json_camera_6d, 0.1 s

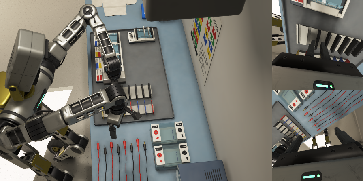R -69 132 1393, 0 56 83, -29 79 -54, 110. L -108 -7 1810, 0 56 83, 99 -9 6, 20. Base. Camera 1559, 0 -56 -83
{"right": {"position": [-0.069, 0.132, 1.393], "rotation": [0.959, 0.236, -0.160, -0.285, 0.793, -0.539], "gripper": 0.110}, "left": {"position": [-0.108, -0.007, 1.810], "rotation": [-0.111, -0.823, 0.558, 0.994, -0.093, 0.061], "gripper": 0.020}, "base": [0.000, 0.000, 0.000]}

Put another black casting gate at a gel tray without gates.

{"right": {"position": [-0.069, 0.132, 1.393], "rotation": [0.958, 0.236, -0.160, -0.285, 0.793, -0.538], "gripper": 0.110}, "left": {"position": [-0.107, 0.002, 1.822], "rotation": [-0.110, -0.822, 0.558, 0.994, -0.093, 0.060], "gripper": 0.020}, "base": [0.000, 0.000, 0.000]}
